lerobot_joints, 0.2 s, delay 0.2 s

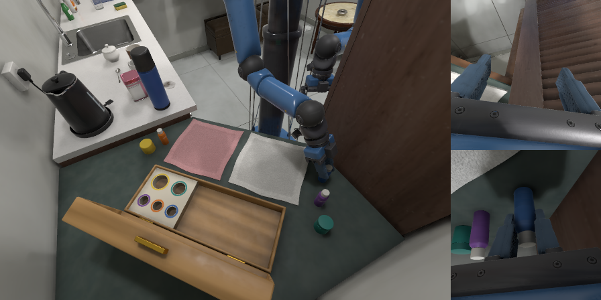R joints -28 15 87 10 -73 -20, 548 78 57, 34 37 -87, -74 67 0, 28. L joints -44 -30 137 -10 -97 42, 255 100 77, 26 0 -97, 0 100 0, 94. Torso joints 761. Base. Camera 906 -193 673, -59 -9 -80, -3 100 -9
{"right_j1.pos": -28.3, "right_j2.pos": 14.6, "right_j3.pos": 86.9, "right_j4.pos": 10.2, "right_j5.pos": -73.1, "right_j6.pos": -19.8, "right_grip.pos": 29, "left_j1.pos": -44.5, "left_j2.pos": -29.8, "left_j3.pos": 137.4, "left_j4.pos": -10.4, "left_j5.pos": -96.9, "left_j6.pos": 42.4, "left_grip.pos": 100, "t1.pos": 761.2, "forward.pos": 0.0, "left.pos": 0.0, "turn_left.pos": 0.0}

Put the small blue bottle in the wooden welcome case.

{"right_j1.pos": -26.4, "right_j2.pos": 14.9, "right_j3.pos": 95.4, "right_j4.pos": 9.3, "right_j5.pos": -81.6, "right_j6.pos": -17.3, "right_grip.pos": 20, "left_j1.pos": -44.6, "left_j2.pos": -29.7, "left_j3.pos": 137.4, "left_j4.pos": -10.5, "left_j5.pos": -97.0, "left_j6.pos": 42.5, "left_grip.pos": 100, "t1.pos": 761.2, "forward.pos": 0.0, "left.pos": 0.1, "turn_left.pos": 0.0}
